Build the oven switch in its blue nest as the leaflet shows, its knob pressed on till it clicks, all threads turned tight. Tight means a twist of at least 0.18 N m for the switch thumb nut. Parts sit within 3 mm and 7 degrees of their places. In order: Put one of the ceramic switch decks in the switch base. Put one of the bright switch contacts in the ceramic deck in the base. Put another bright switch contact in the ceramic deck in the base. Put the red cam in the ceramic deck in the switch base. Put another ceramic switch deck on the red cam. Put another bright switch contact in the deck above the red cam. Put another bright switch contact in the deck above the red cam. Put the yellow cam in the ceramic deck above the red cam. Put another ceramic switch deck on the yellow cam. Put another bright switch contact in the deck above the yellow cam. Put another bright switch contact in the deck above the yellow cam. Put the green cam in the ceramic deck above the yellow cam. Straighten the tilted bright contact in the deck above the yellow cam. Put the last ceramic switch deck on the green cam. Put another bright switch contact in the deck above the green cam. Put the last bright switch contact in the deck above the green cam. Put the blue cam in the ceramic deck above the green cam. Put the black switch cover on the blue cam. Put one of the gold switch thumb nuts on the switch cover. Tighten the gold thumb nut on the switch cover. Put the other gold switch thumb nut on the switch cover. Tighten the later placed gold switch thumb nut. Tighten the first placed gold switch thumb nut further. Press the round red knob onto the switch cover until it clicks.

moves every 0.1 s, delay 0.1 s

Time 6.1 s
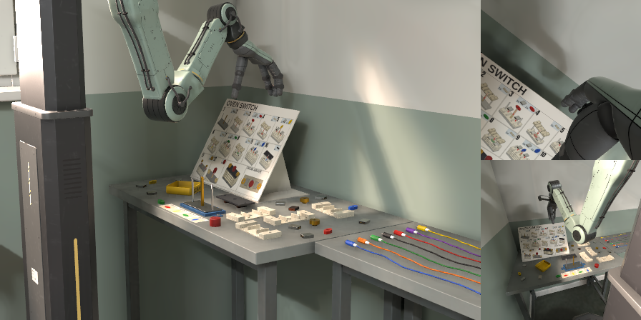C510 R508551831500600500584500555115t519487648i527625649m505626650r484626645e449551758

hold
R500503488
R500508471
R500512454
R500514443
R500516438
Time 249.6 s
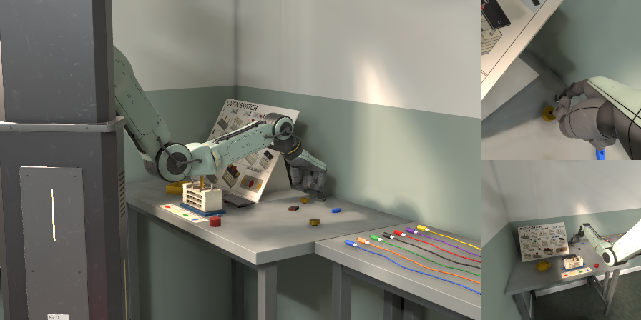C510 R545626786501600500578499563000t541593613i537632645m507548577r487545571e454583717

R497500483
R497500483
R498501483i499499501
R498501483
R497500483
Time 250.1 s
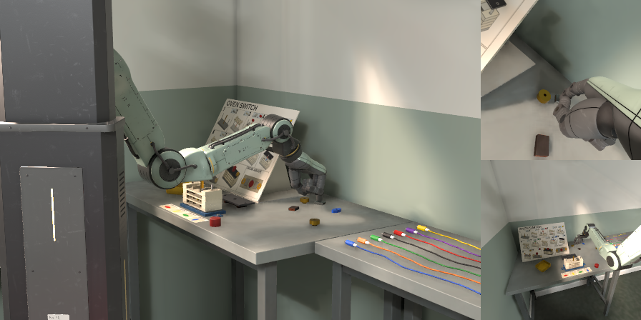C510 R544626777500600500578499563000t541593613i537632645m507548577r487545571e451586712

R497500483
R498501483
R498501483i500499500
R497500483
R497500483
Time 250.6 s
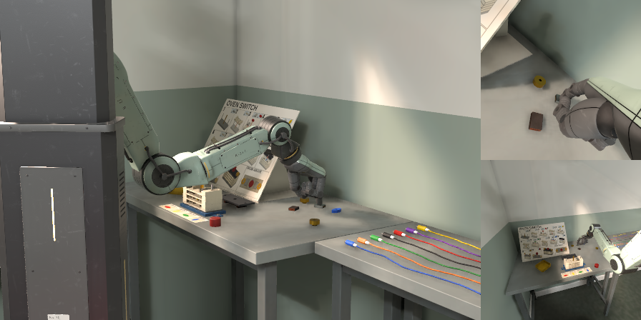C510 R543626767501600501578499563000t541593613i537632645m507548577r487545571e448589707

R498500483
R498501484
R498501483
R497500483
R497500483
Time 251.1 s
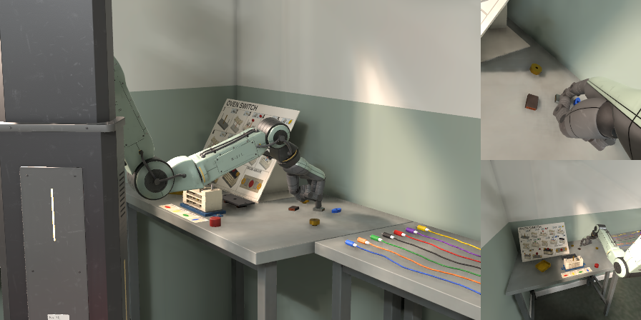C510 R542626758501600501578499563000t541593613i537632645m507548577r487545571e445591702

R498500483
R498501483
R498501483i500499501
R497500483
R498497487
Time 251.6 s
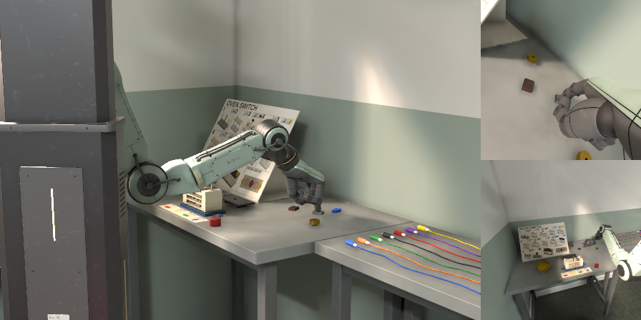C510 R540626749501600501578499563000t541593613i537632645m507548577r487545571e442592699

R499492494
R500485499
R500478500i500501499
R500480500
R500490500
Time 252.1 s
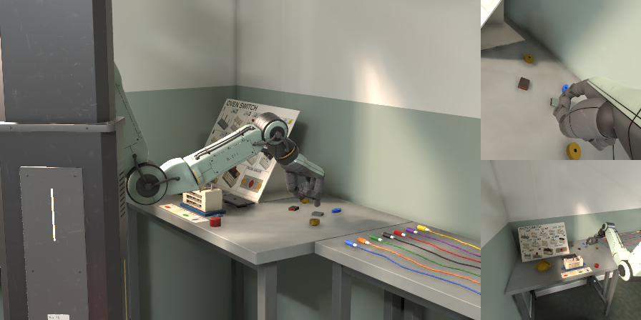C510 R540620745500600500578500563000t541593613i537631646m507548577r487545571e442592698

hold
hold
hold
Rt500498503i499500501
Rt499482518i495498502m500500502r500500501
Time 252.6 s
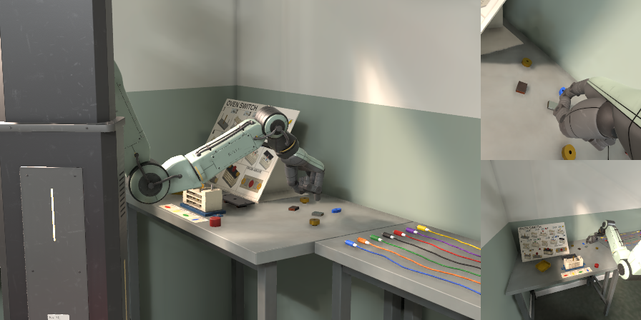C510 R540617745500600500578500563000t541593613i537632645m507548577r487545571e443592698

Rt492445536i489496503m501501506r500501503
Rt483414532i489494503m501502509r500502505
Rt484424516i491495502m501501507r500501505
Rt486448498i493496500m500502506r500502505
Rt493475495m500503504r500502504
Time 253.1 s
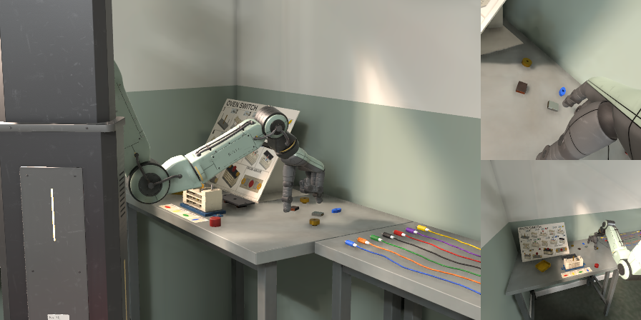C510 R540617745500600500578500563064t525504652i523625649m508550586r487547576e443592698

hold
hold
R503502505498511499500t500504501i500499500
R507503509495522497500t500509501i500496500
R507503511494526496500t500511501i500494500
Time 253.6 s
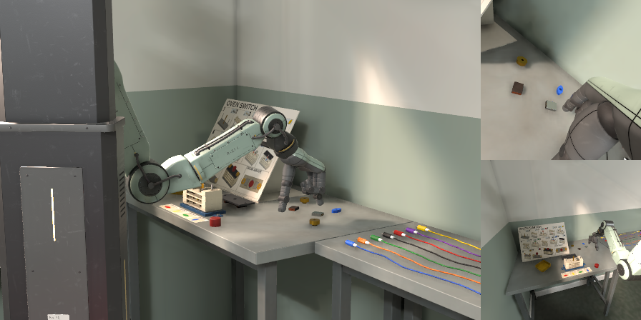C510 R541618746501600498584500554075t520490648i520616651m508553589r487549580e443592699

R507503510494527496500t499511500i499495499
R507503509494527497500t499510500
R507502509493527497500t500510500
R507502510493527498500t500509498i500498499
R507502510493527499500t500510491i500494499
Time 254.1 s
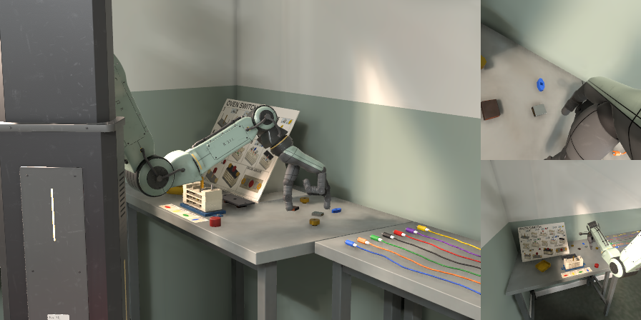C510 R545619751502599485600499506054t519508649i519609651m508553589r487549580e444590708

R508502509493527499500t501510486i500491496
R508502509493526500500t502509482i500491490
R508503509493523501500i502491486
R508503509494521502500t502506494i503492485
R506502507496517501500t501506499i503491491
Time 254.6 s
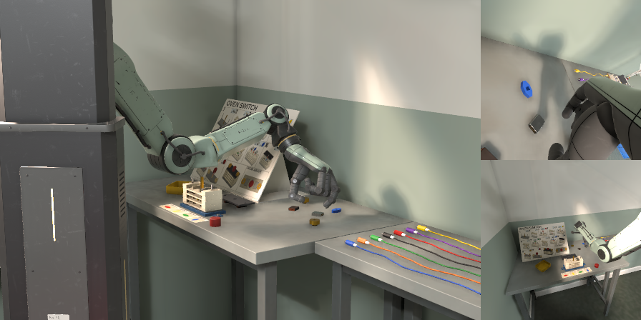C510 R549621755492596474591497459031t522523629i521593637m508553589r487549580e456579724

R503500503t501504500i501496496
R501500500500502500500t499500500i500497499
Rt500499500i500497500
R500499500t500500499i500498500
Ri500499499
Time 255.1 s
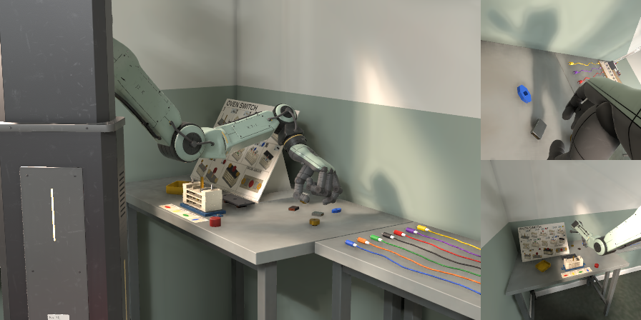C510 R550621756488596473586496449023t522526629i522585631m508553589r487549580e462573730

Rt500502500
R501504502
R502509505500499500500
R504512508
R504512508500499500500i500500501
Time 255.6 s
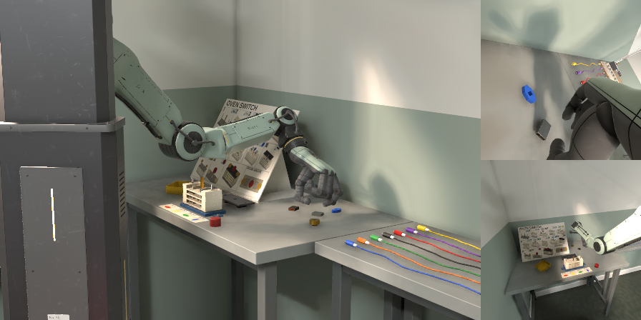C510 R550624758488596473586497449021t522528629i523585630m508553589r487549580e462572731

R503511505500499500500
R501511502
R500509500
R500505500
hold
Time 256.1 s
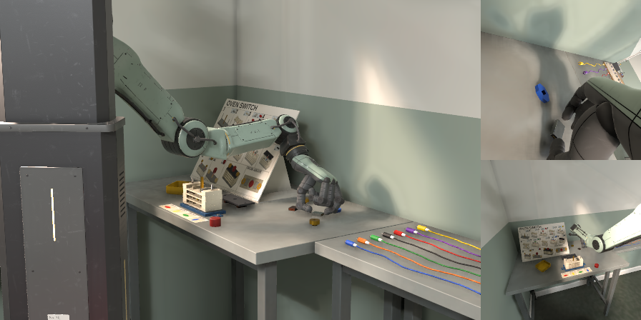C510 R552630760488595473587497450021t522529629i522585631m508553589r487549580e464570732

hold
Rt500502500i500497500
Rt500504500i501495500
Rt500504500i501495500
Rt500503500i501495500
Rt500502500i500495500
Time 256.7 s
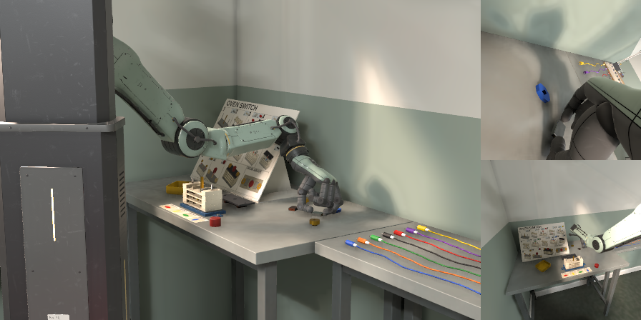C510 R552630760488595473587497450015t522532629i523580631m508553589r487549580e464570732

Rt500502500i500495500
Rt500502500i501495500
Rt500499499i500499499
Rt500501499i500497498m500500498r500500498
Rt500504498i500496497m500500496r500500496
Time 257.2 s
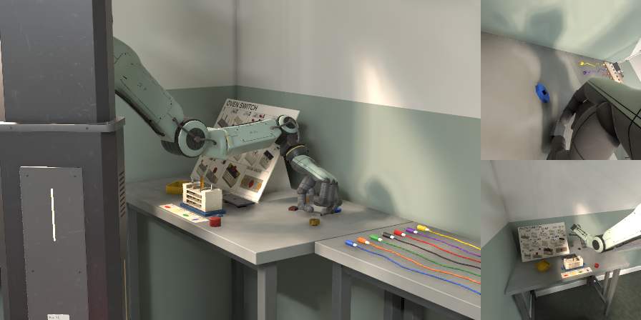C510 R552630760488595473587497450012t522533629i524575631m508553589r487549580e464570732

Ri501497499
Ri501495498m500500496r500500496
Rm500500496r500500497
Rm500500496r500500497
Rm500500496r500501497
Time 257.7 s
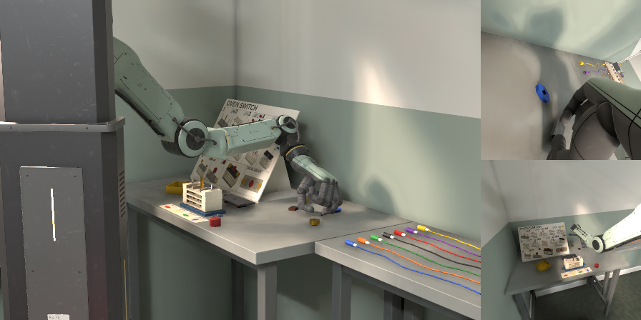C510 R552630760488595473587497450011t522534629i524576631m508553583r487549574e464570732

R499499500
R499496500m500500497r500501497
R500492500m500500497r500501497
R500490500t500502499i500496499m500501497
R500488500t500501499m500501500r500501500
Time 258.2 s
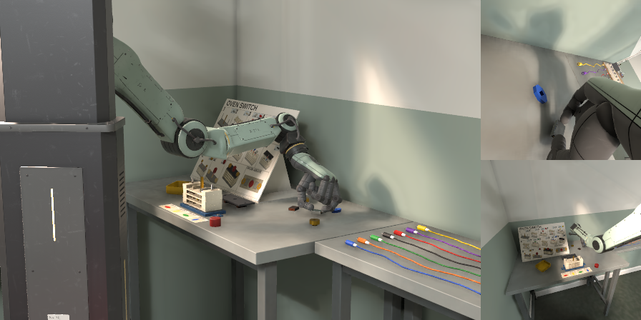C510 R551627760488595473587497450011t522534629i524576631m508553577r487550569e463570732

R500482500m500500503r500500502
R500472500m500499504r500499503
R499457500499498500500r500499503
R493450502499495501500
R479456507499490501500
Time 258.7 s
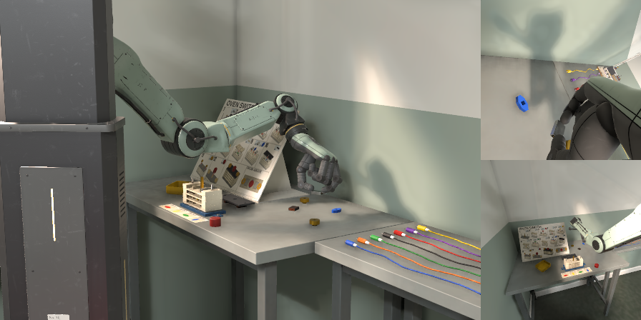C510 R551611760489595472588496452011t523534629i523576631m508553581r487550572e463570732

R466466510498487501500t500502499i501496498
R454477513497484501500i501495498m500500499r500500499
R445487516497481502500t500503499m500501498r500501498
R440495518497480502500t500503498m500501497r500501497
R439499518496479502500m500501497
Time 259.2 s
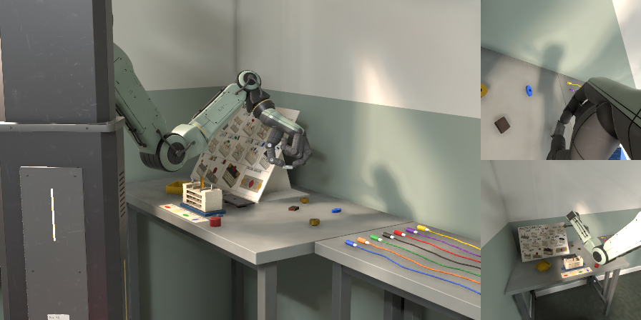C510 R529597766497594467598496480011t523534629i524576631m508553579r487551571e450579730

R439501518496478501500r499501498
R438502518496478501500m500500498
R438502517496478501500
R439502517497479501500
R439504518497480501500
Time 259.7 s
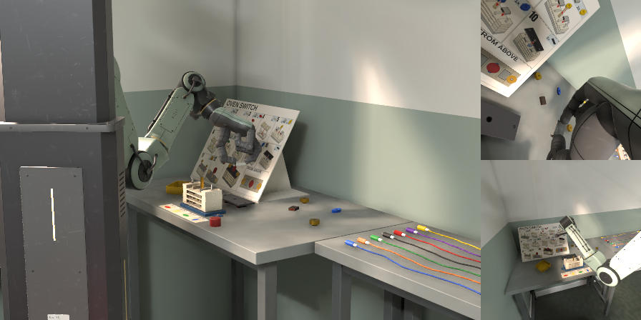C510 R496597775512592462598496521011t523534629i524576631m508554576r486552568e429590723

R440507517497480501500
R447516515497482501500
R457525512498486501500
R474528508499490501500
R489525503500494500500
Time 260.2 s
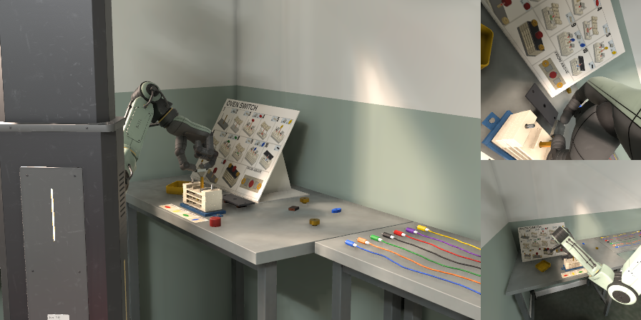C510 R469604782524590464586497551011t523534629i524576631m508554576r486552568e416594713

R497516501500497500500
hold
hold
R500500500
hold
R500503499
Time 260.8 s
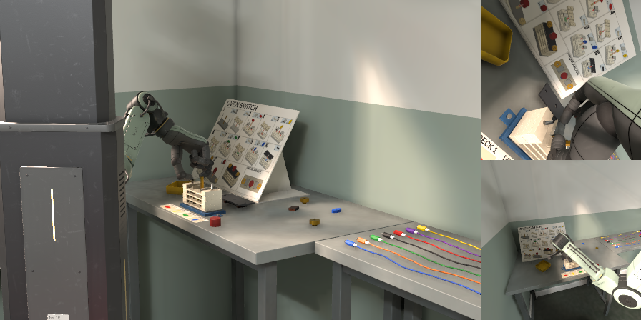C510 R468610783526590465584497554011t523534629i524576631m508554576r486552568e414596708

R500505499
R500505500499500500500
R500505500
R499504501
R499504501
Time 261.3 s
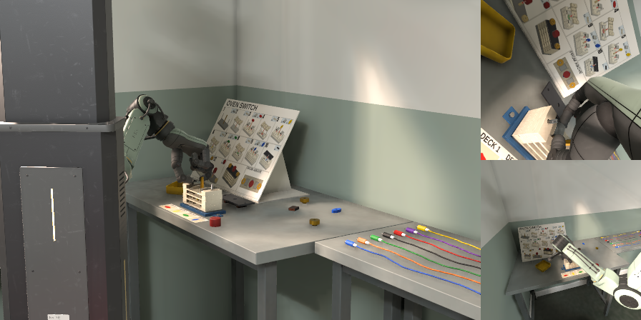C510 R468612783526590464584498554011t523534629i524576631m508554576r486552568e414596707

R500504502
R501504502
R500504501t500504499i501494498r500500499
R499504499
R499504498t500504499
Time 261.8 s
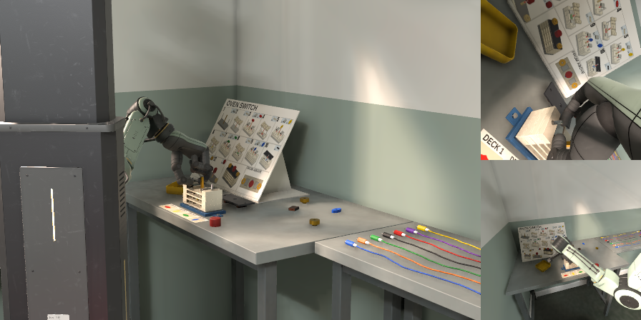C510 R467614783526590464584498554007t522536628i524570629m508554576r486552568e414596707

R499504498
R499504499t500504499i500499501
R501504500i500499501
hold
Rt501504499i500499501
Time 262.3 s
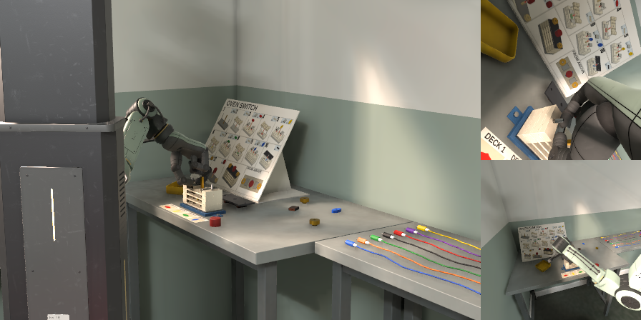C510 R467614783526590464584497554003t522538628i525567627m508554576r486552567e413596706

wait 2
Rt501503499i500500502m500500501r500500501
Rt501499499i499506502m500499505r501498505
Rt500494502i498513503m500500507r500499507
Rt500492501i498515503m500499508r500498509
Rt500493501i498515503r500498508
Rt500495500i498513503m500500503
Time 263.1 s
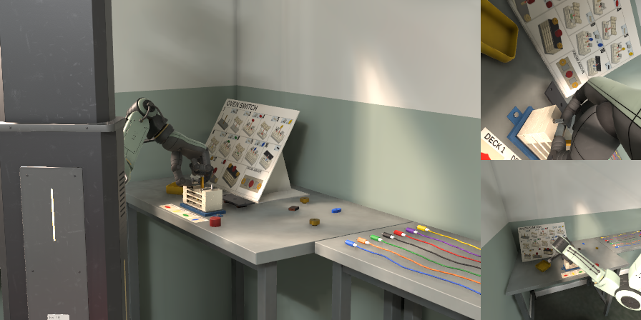C510 R467614783526590465584497554013t522532629i524576628m508553584r486549577e413596706

R501504500i498509503m500500505
Rt501498500i499503501
R502493500500500500500t502494500i500502500
R506477501501500501500t502493499
R519469502503499501500t500496499i500501499
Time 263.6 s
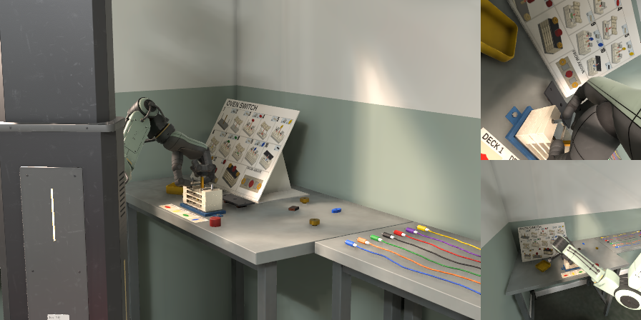C510 R468613783525590464584498555025t523525629i522587631m508552590r486548580e414596707

R539475504504498502500t499501500
R554485506504498503500
R560493506505498503500
R561498505506498503500
R561499503506498503500
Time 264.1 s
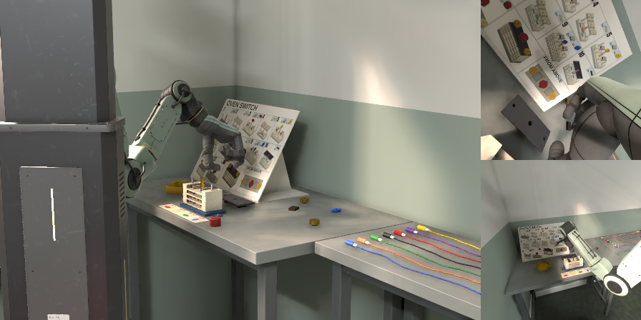C510 R493603786521594472582498557026t522525629i522588630m508552590r486548580e423593715

R562499500507497503500
R562500495507497503500
R561500490507497504500
R560500486507497504500
R559500482507497503500
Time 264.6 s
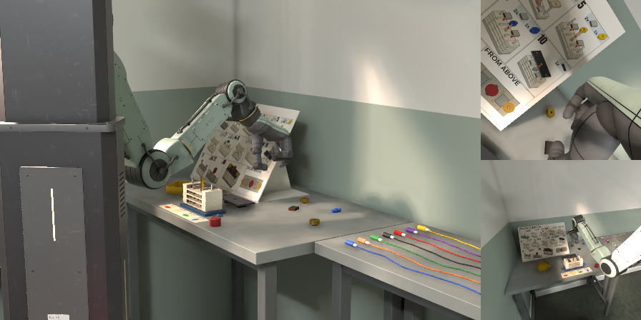C510 R526603785514598484579499561026t522525629i522588630m508552590r486548580e440588719

R558500478507497503500
R557503475507498504500
R555508474506498504500
R551517475506498503500
R544530478506498503500
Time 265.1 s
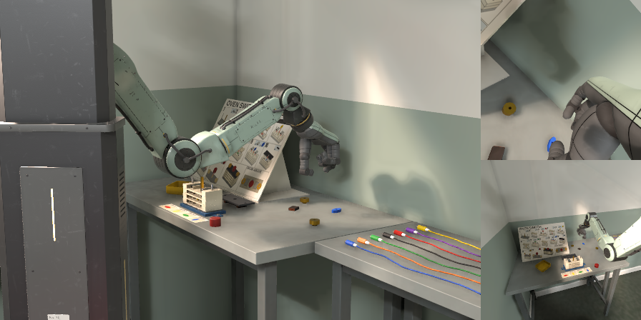C510 R557605773507600495576498565026t522525629i522588630m508552590r486548580e460580716

R533539483505498502500
R518539490503499501500
R506531497502499501500
R501516500
hold
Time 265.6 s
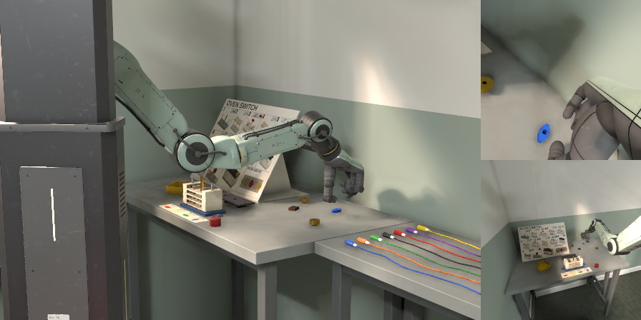C510 R569623767502600502574497567026t522525629i522588630m508552590r486548580e469575711

hold
hold
hold
R497505503
R495510506
R494513507
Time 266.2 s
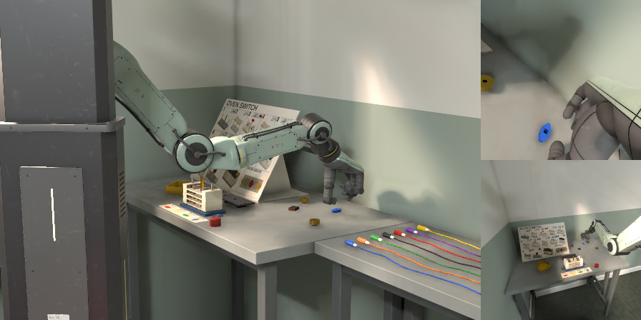C510 R569624767502600502574497567026t522525629i522588630m508552590r486548580e469576711

R494512506
R496512503
R499512501
R500508500
R500504500
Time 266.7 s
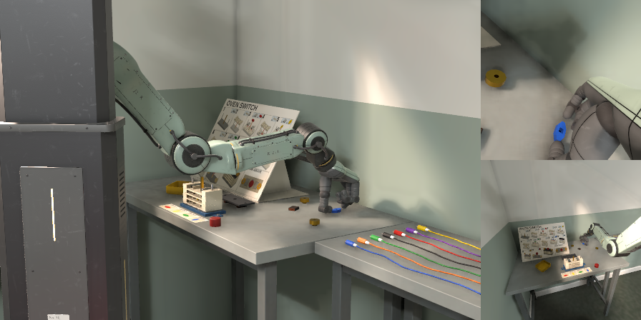C510 R567631770502600502574497567026t522525629i522588630m508552590r486548580e467577712

Rt500502500i500499500
Rt500505500i500495500
hold
Ri500495501
Ri500496501
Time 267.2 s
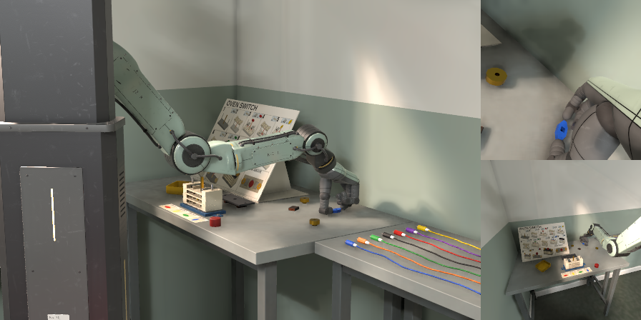C510 R567631770502600502574497567021t522528628i523584630m508552590r486548580e467577712

Rt500502501i500495501
Rt500502501i500495500
Rt500500501i500499499
Rt500501499i500498499m500500499r500500499
Rt501502499i501497498m500499496r500500496
hold
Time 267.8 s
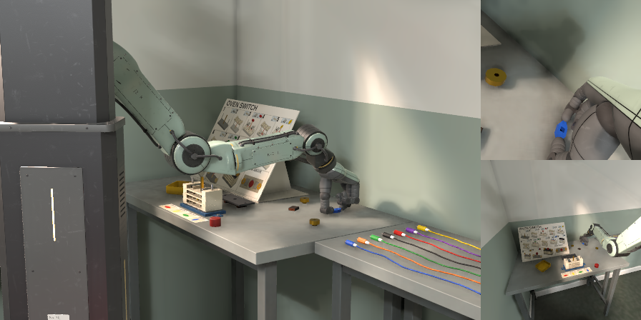C510 R567631770503600502574497567017t522531628i523581630m508552590r486548580e467577712

Rt501502500i501496499m500500496r500500496
Rt500502500m500500496r500500497
Rm500500496r500500497
Rm500500496r500501497
R500502500
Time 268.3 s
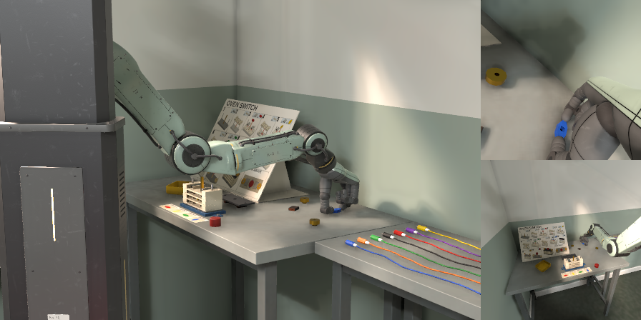C510 R567631770503600502574497567015t522532628i523580630m508552583r486548574e467577712

R500498500m500501497r500501497
R499494500
R499491500
R496490500i500496499m500501499r500501499
R485490500500501500500
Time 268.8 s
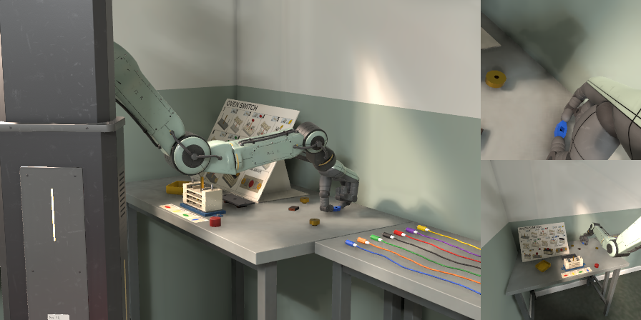C510 R567629770503600502574497567016t522532629i523580630m508553579r486549570e467577712

R472490502
R459489503500502501500
R451487503500502501500
R444486503500502501500
R439484504499503501500
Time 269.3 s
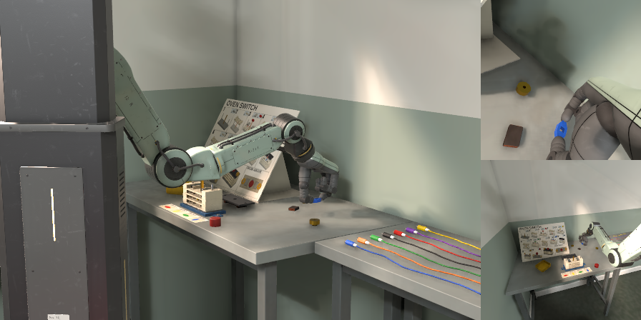C510 R550623771503600502576497565016t522532629i523580630m508554578r486550569e453586709

R436483504499503501500
R436483504499503502500
R436484504499503502500
R436483504499503502500
R435483504499503502500
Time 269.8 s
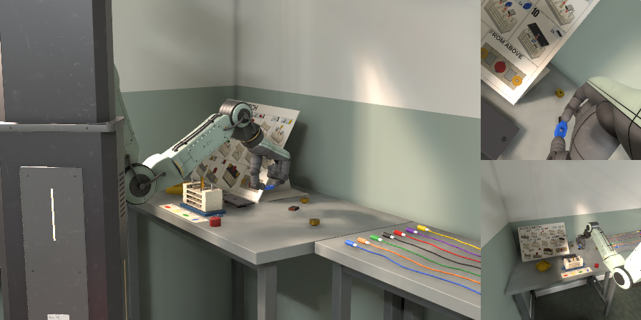C510 R516614772503600501580497560016t522532629i523580630m508554578r486550569e431594703

R435483504499503502500
R438484504499503502500
R443485504500502502500
R454490503500501502500
R469497502499501502500
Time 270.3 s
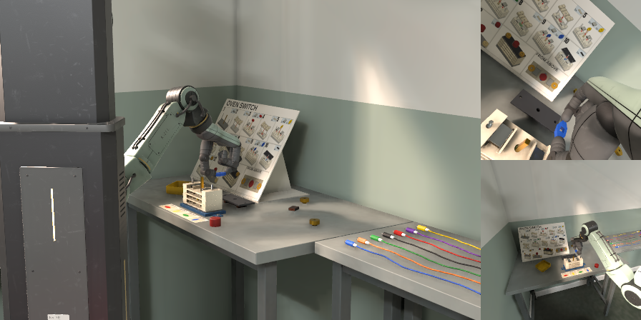C510 R482604774502600501583498555016t522532629i523580630m508554578r486550569e416597697

R483501501
hold
hold
R500500501
R497502505501500500500
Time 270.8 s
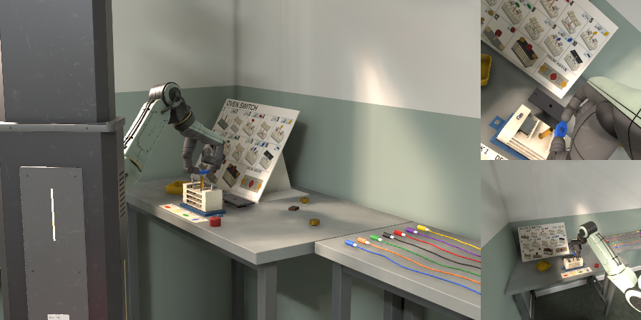C510 R473604774500600500584500554016t522532629i523580630m508554578r486550569e414598695

R495505508
R497506506
R499504502
R500503500
R500504500501500500500
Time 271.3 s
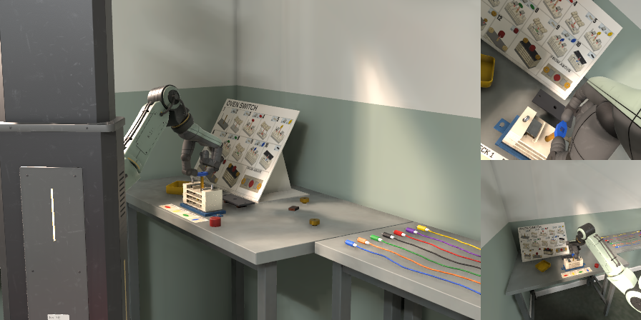C510 R472606776500600501584499554016t522532629i523580630m508554578r486550569e414598694

R500504500
R500504500
hold
hold
hold
